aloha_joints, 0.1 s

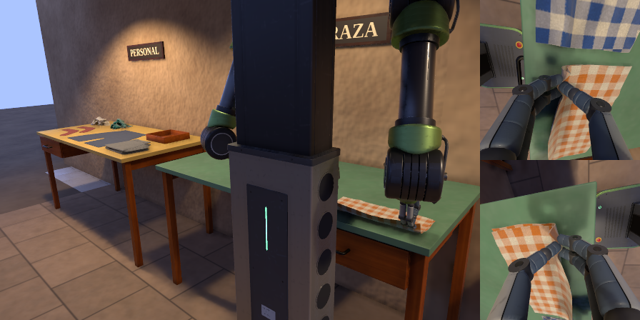R joints -22 -32 114 -32 -39 -136, 343 -163 841, 18 0 -98, -98 7 -18, 0, tips 0 -7 145, 12 4 146, -12 3 147. L joints -31 -29 113 -36 -44 -131, 349 128 843, 18 1 -98, 98 2 18, 0, tips 0 7 145, 12 -4 146, -12 -4 147. Torso joints 730. Base. Camera -776 -502 1355, 69 67 -26, 69 -72 -4
[-0.535, -0.509, 1.968, -0.621, -0.766, -2.292, 0.00, 0.000, 0.007, 0.145, 0.012, -0.004, 0.146, -0.012, -0.004, 0.147, -0.389, -0.560, 1.991, -0.559, -0.686, -2.374, 0.00, 0.000, -0.007, 0.145, 0.012, 0.004, 0.146, -0.012, 0.003, 0.147, 0.730, 0.000, 0.000, 0.000]

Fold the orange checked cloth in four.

[-0.566, -0.527, 1.937, -0.672, -0.746, -2.215, 0.00, 0.000, -0.013, 0.134, 0.012, 0.010, 0.139, -0.012, 0.013, 0.138, -0.417, -0.580, 1.959, -0.617, -0.659, -2.294, 0.00, 0.000, 0.012, 0.135, 0.012, -0.009, 0.139, -0.012, -0.012, 0.138, 0.730, 0.000, 0.000, 0.000]
